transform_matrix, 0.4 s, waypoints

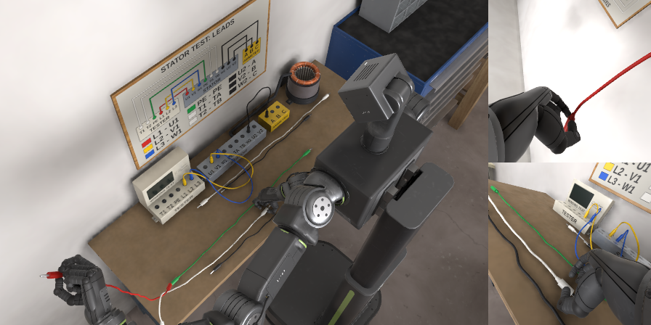R 286 116 862, -8 23 -97, 95 32 0, 10, tips 14 23 90, 15 55 92, 5 36 62, -8 33 55, -18 33 50. L 254 733 1553, 87 48 12, -36 79 -50, 2, tips 15 -28 90, 15 -48 92, 5 -38 52, -8 -36 47, -18 -35 42. Base. Camera -180 704 2383, 37 -38 -85, -72 -70 1
right matrix: -0.310 0.948 -0.076 0.286 0.918 0.320 0.234 0.116 0.246 0.003 -0.969 0.862; gripper: 0.010; thumb: 0.014 0.023 0.090; index: 0.015 0.055 0.092; middle: 0.005 0.036 0.062; ring: -0.008 0.033 0.055; little: -0.018 0.033 0.050
left matrix: 0.332 -0.363 0.871 0.254 -0.391 0.787 0.477 0.733 -0.858 -0.499 0.119 1.553; gripper: 0.002; thumb: 0.015 -0.028 0.090; index: 0.015 -0.048 0.092; middle: 0.005 -0.038 0.052; ring: -0.008 -0.036 0.047; little: -0.018 -0.035 0.042
base: 0.000 0.000 0.000

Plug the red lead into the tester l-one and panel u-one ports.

right matrix: -0.310 0.948 -0.076 0.285 0.919 0.320 0.233 0.115 0.245 0.002 -0.970 0.846; index: 0.015 0.055 0.091; middle: 0.006 0.036 0.062
left gripper: 0.000; thumb: 0.017 -0.042 0.083; index: 0.018 -0.036 0.084; ring: -0.009 -0.036 0.047
